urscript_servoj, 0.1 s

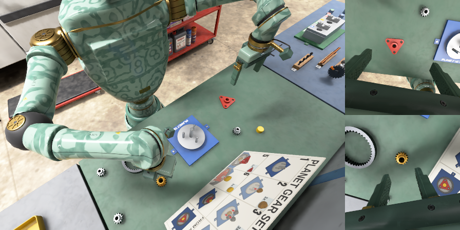R joints 94 27 -87 81 -129 112 -114, 548 -144 147, 0 0 -100, 75 66 0, 46. L joints 118 60 -100 108 141 -116 87, 448 303 240, 0 0 -100, 0 -100 0, 110. Torso joints 339. Base. Camera 703 -162 690, -48 27 -84, 54 84 -4
servoj([1.6449, 0.4749, -1.5101, 1.4104, -2.2519, 1.9546, -1.9913]) # right
rq_move(148) # right
servoj([2.0622, 1.0401, -1.7522, 1.8877, 2.4644, -2.0259, 1.5154]) # left
rq_move(0) # left
set_torso([0.339])
set_base([0.000, 0.000, 0.0000])

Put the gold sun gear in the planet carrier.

servoj([1.6229, 0.4775, -1.5074, 1.4093, -2.2613, 1.9398, -1.9532]) # right
servoj([2.0619, 1.0386, -1.7523, 1.8865, 2.4644, -2.0258, 1.5155]) # left
